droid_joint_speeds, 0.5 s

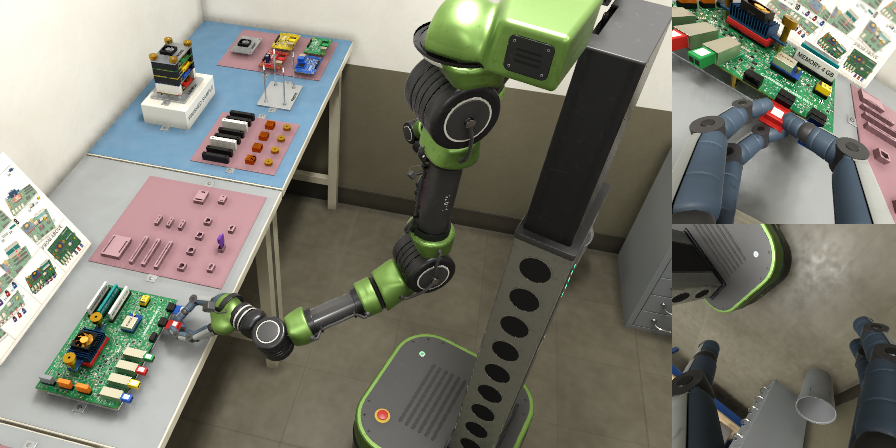R joints 35 19 32 -4 -109 -6, 291 -378 680, -25 18 -95, 83 -46 -31, 126, tips 0 -75 146, 12 74 147, -12 74 147. L joints 51 -6 79 98 -59 9, 502 512 894, 82 46 -33, 56 -76 33, 0, tips 0 6 141, 12 -19 147, -12 -1 142. Torso joints 715. Base. Camera -212 1034 2000, 37 -61 -70, -84 -54 2

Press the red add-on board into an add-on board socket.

[0.00, -0.01, 0.02, 0.00, -0.01, 0.00, 0.00, 0.000, 0.000, 0.000, 0.000, 0.000, 0.000, 0.000, 0.000, 0.000, 0.04, -0.06, 0.06, -0.01, -0.04, 0.00, 0.98, 0.000, 0.061, 0.039, 0.000, -0.078, 0.035, 0.000, -0.038, 0.021, 0.000, 0.001, 0.000, -0.002]
